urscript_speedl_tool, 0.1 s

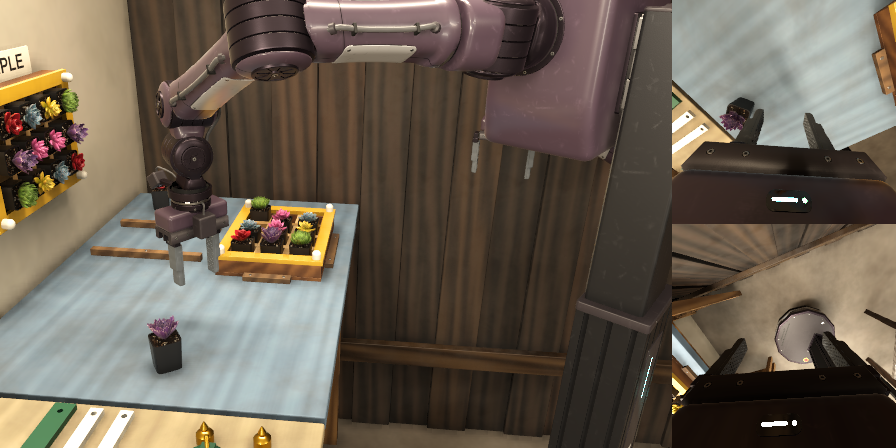R 396 439 1357, 0 100 0, 94 0 -33, 110. L -226 485 914, 0 100 0, 69 0 72, 57. Base. Camera 1411, 1 40 92, 100 -2 0

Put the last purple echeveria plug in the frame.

speedl(in_tool([0.000, 0.000, 0.000, 0.00, 0.00, 0.00]), a=5) # right
rq_move(0) # right
speedl(in_tool([-0.106, -0.209, 0.018, -0.02, 0.00, 0.56]), a=5) # left
rq_move(122) # left
set_base([0.000, 0.000, 0.00])
